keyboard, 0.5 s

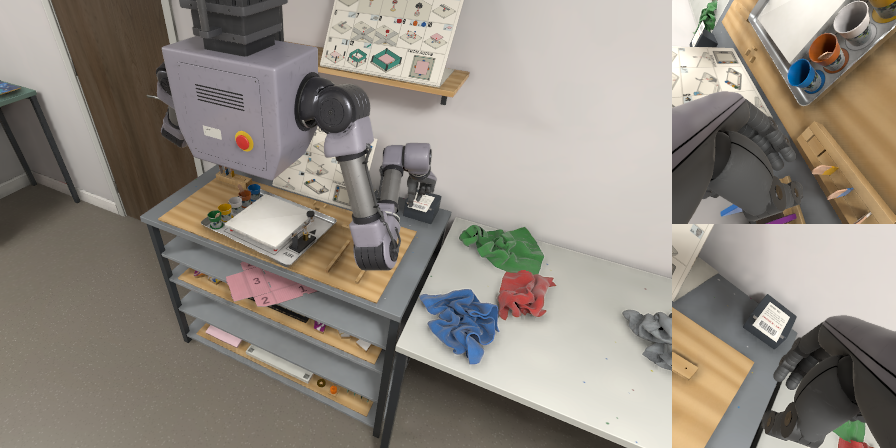R 267 766 1123, -4 100 -8, 45 9 89, 31, tips 15 24 124, 22 69 125, 5 70 125, -11 40 66, -27 38 59. L -431 873 1595, -6 95 32, -87 -21 44, 20, tips 15 -29 124, 22 -64 125, 5 -64 125, -11 -40 66, -27 -37 59. Base. Camera 1019, 1 61 79, 100 -2 0

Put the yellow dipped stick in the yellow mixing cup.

L> a4 f45 s2 x2 thumb 0 0 1 index 0 1 0 ring 0 0 1 little 0 0 1
